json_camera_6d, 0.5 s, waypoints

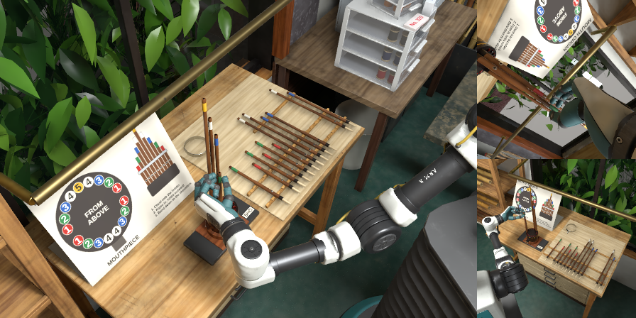R -48 51 1070, 16 -77 62, -99 -11 12, 12, tips 14 33 124, 24 60 125, 6 60 125, -10 41 60, -22 40 55. Base. Camera 1136, 0 -65 -76
{"arm": {"position": [-0.048, 0.051, 1.070], "rotation": [0.027, 0.627, 0.778, -0.987, -0.105, 0.119], "gripper": 0.012, "thumb": [0.014, 0.033, 0.124], "index": [0.024, 0.060, 0.125], "middle": [0.006, 0.060, 0.125], "ring": [-0.010, 0.041, 0.060], "little": [-0.022, 0.040, 0.055]}, "base": [0.000, 0.000, 0.000]}

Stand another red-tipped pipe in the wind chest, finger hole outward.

{"arm": {"position": [-0.050, 0.067, 1.054], "rotation": [0.027, 0.627, 0.778, -0.987, -0.105, 0.119], "gripper": 0.013, "thumb": [0.015, 0.033, 0.124], "index": [0.024, 0.061, 0.125], "middle": [0.006, 0.061, 0.126], "ring": [-0.010, 0.041, 0.063], "little": [-0.021, 0.039, 0.059]}, "base": [0.000, 0.000, 0.000]}
